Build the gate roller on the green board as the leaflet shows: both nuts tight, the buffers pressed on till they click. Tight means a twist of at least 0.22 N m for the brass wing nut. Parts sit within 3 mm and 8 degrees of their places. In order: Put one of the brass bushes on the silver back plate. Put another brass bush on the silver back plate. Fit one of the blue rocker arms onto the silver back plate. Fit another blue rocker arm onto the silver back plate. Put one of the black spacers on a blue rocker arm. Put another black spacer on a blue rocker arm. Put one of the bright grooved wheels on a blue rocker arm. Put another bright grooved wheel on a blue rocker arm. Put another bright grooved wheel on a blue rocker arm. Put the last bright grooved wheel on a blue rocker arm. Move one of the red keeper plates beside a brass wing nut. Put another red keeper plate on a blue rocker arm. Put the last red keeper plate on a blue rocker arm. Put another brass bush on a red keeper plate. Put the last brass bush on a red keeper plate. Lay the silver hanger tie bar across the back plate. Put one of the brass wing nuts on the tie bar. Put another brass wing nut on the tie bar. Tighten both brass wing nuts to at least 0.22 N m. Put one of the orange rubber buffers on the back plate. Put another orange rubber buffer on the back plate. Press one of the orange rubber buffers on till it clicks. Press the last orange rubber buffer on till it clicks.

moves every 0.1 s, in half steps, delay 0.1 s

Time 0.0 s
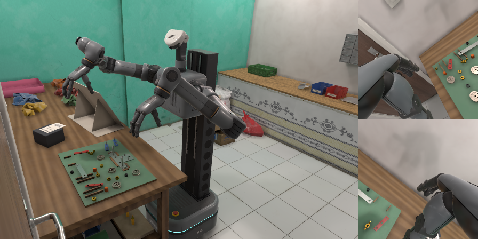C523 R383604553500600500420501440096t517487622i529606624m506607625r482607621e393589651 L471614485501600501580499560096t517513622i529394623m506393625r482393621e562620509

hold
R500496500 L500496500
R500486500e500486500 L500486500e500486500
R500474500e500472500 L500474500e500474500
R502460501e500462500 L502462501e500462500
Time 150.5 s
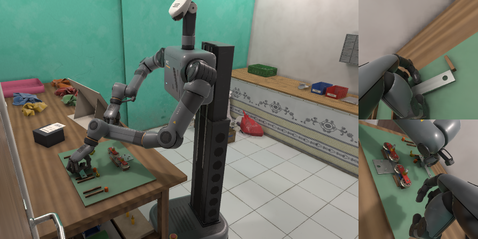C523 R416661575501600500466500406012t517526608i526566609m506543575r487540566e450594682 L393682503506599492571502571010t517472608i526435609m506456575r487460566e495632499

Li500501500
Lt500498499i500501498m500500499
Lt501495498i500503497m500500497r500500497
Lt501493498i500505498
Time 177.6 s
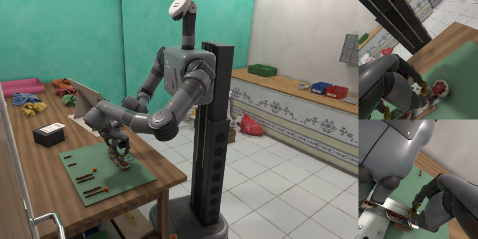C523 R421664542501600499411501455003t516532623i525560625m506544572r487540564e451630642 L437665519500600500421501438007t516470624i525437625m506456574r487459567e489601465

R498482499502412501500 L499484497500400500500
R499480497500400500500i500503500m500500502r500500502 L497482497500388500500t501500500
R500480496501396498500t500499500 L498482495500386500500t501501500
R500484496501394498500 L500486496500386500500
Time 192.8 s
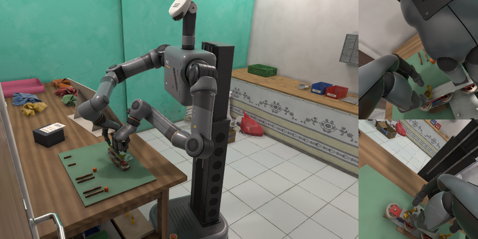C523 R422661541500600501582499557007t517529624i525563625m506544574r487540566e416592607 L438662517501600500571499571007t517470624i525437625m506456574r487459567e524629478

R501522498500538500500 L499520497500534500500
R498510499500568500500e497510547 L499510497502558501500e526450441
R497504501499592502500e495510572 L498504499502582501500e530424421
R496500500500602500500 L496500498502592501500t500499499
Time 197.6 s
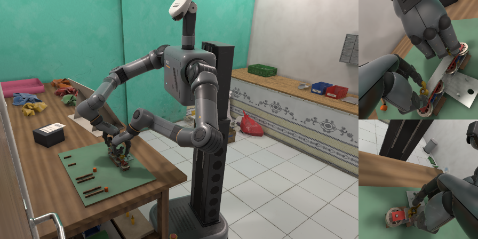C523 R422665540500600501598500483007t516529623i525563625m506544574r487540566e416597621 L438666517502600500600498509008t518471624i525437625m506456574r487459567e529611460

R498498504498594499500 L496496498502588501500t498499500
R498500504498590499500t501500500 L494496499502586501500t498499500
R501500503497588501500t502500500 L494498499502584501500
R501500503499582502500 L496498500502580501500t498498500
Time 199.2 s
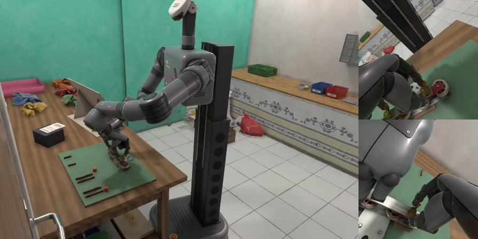C523 R421665542502600499409501458008t517529623i525563625m506544574r487540566e451631642 L437666519500600501419501441008t516471623i525436625m506456574r487459567e482583462

R499484497501430503500 L498486499500424500500e549482462
R499482497500408500500 L499482497500396500500t501500500e574478451
R499482497500398500500t499500500 L498482495500386500500t501501500e588470449
R499482497500400500500t499499500 L498482495502390501500
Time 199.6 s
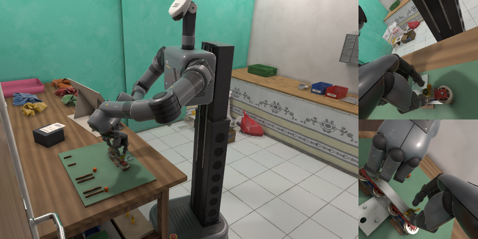C523 R421662541501600501443501418006t518531623i525563625m506544574r487540566e443623650 L436663518500600499465499406006t516469623i525437625m506456574r487459567e491580456

R499486497501408498500t499499500 L500488496502398501500
R499488497499416497500 L500492496502408501500
R499492497499420497500 L503494499502416501500
R501496498501422498500 L504496502502422501500e568526490
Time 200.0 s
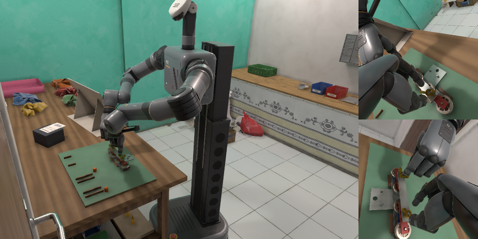C523 R421660541500600501506501400007t517530623i525563625m506544574r487540566e429605653 L436660517501600499537499407007t517470623i525437625m506456574r487459567e507574449

R501498498501422498500 L506498502502422501500e576558496
R503498497501416498500 L507500499499418502500
R503498497501410498500 L503500497499414502500
R503498497501404498500 L503500499499408502500
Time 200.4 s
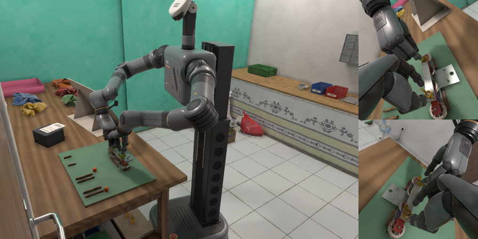C523 R421660541500600501561501421007t517530623i525563625m506544574r487540566e420596645 L437660517502600500582498443007t517470623i525437625m506456574r487459567e520583448

R505500498501396498500 L502500501498402504500
R507500499501388498500 L501500498498396504500
R507500499501384498500 L503498499499396502500
R504500500502382501500 L503500499497396501500
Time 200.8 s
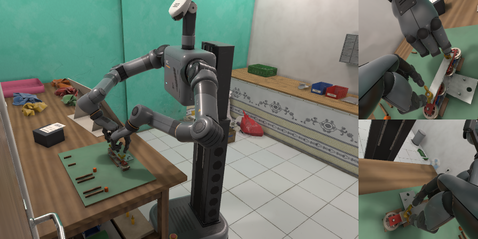C523 R422660540500600500599500486007t517530623i525563625m506544574r487540566e416595627 L438660517501600501599498512007t517470623i525437625m506456574r487459567e527602455

R506500502502384501500 L504502502497396501500
R504500502503406499500 L505502504498416499500e459576574
R502500501503450499500 L503498503496456498500
R502500501502484501500
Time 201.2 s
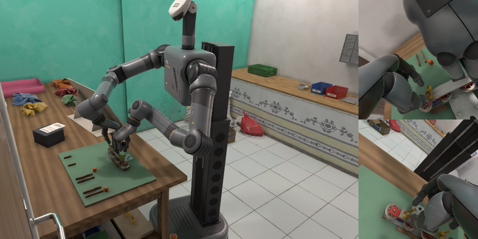C523 R422660540501600500583499555007t517530623i525563625m506544574r487540566e416593609 L438660517501600502572498569007t517470623i525437625m506456574r487459567e521622470

R502500501 L500500500498498499500
hold
R500506500 L502508501
R500522500 L502524501
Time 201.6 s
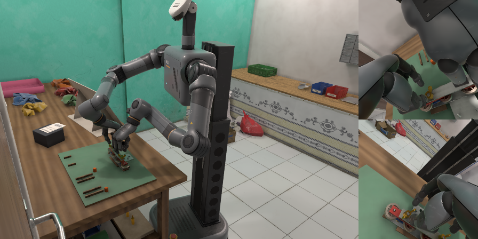C523 R422660541501600500582499557007t517530623i525563625m506544574r487540566e416592607 L438660517501600500571499571007t517470623i525437625m506456574r487459567e519623472

R501532498500508500500 L500532500500508500500
R501526498500528500500e502508512 L498524499500526500500
R498514499500556500500 L499512497500548500500
R497504501499584502500 L497504497500574500500e528432436
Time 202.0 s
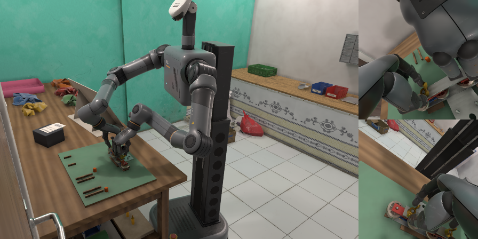C523 R422665540500600501589499545007t517530623i525563625m506544574r487540566e417595607 L438666517502600500579499561007t517470623i525437625m506456574r487459567e522622470

R497500501499600502500 L496500498502590501500
R497500501500602500500 L496498498502594501500e522406435
R497500501498600499500 L497498497502590501500t499499501
R497498503498596499500e514506593 L496498498502588501500
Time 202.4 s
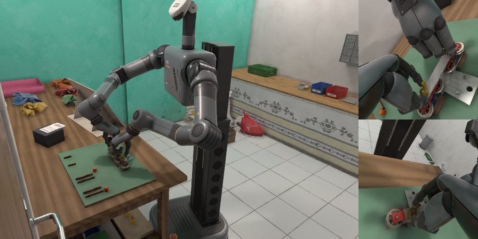C523 R422665540500600502597501476008t516529623i525563625m506544574r487540566e417598623 L438666517502600500600498502008t518471623i525437625m506456574r487459567e526606457

R498498504498592499500 L496498500502586501500t498499500
R498500504498590499500 L494498499502586501500
R499500502497584501500 L496498500502582501500t498498499
R501500503497576501500 L496496500502576501500e433414488
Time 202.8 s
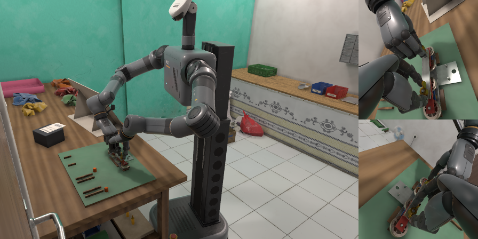C523 R421665540501600501560501420008t516529623i525563625m506544574r487540566e420599641 L437666517501600500582499443008t517471624i525437625m506456574r487459567e522589450

R501500503498570499500 L496496500500572500500
R501500503498568499500t502501501 L496498500500570500500
R502500501499568502500 L497498503501570498500
R502500501499570502500t502501500 L498498506501576498500
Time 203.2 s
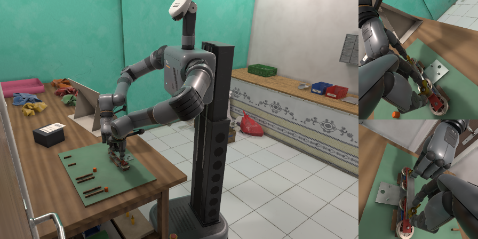C523 R421665541501600501512501401007t516529624i525563625m506544574r487540566e426602651 L436666517500600500543500410008t517471624i525437625m506456574r487459567e508574449

R502502501499580502500 L499498506500588500500
R502502501499590502500 L501498507501600498500
R501500503499596502500t502501500 L503498508501606498500
R501500503501600503500 L503498508501612498500e418524547
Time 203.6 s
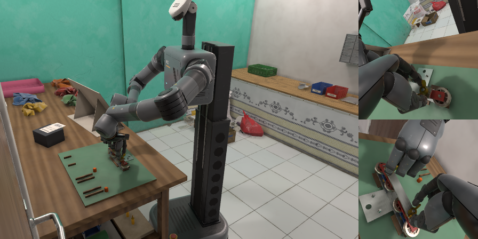C523 R421665541501600500453501412008t516529624i525563625m506544574r487540566e438616653 L436666518500600500478500402008t516471624i525436625m506456574r487459567e496576453

R504500502501602503500 L504498506499614497500
R504500502501590503500 L505498504499600497500t500498500
R502496501501536503500 L503494503499542497500
R501492498501478503500e482486516 L502490501500478500500e511488490
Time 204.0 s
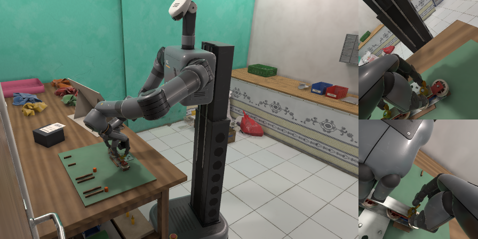C523 R421665542501600499409501458008t517529624i525563625m506544574r487540566e452631642 L437666519500600501419501441008t516471624i525436625m506456574r487459567e481581462

R499486497502434501500t501502499e453456547 L499486497500428500500t501498499e546480463
R499482497502410501500e440436557 L499482497500400500500e569476452
R499480497500398500500t500500499 L499482497500388500500t501501500e586470448
R499482497499398497500t499499500 L499482497500388500500e585466456
